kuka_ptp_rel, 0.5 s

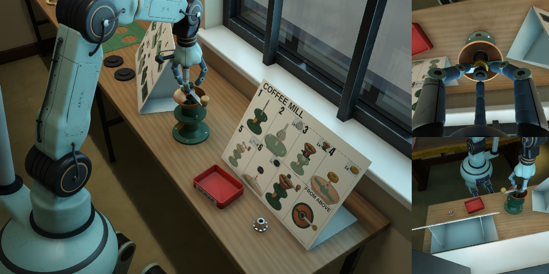R joints -5 10 94 -1 64 -31, 461 41 210, 0 0 -100, 80 60 0, 42, tips 0 -29 147, 25 15 146, -25 14 146. Torso joints 155. Camera -315 -752 988, 54 50 -67, 68 -74 -1

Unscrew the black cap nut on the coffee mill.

PTP_REL {A1 -0.12, A2 0.32, A3 -0.45, A4 -0.21, A5 0.55, A6 60.06}
GRIP(42.5)
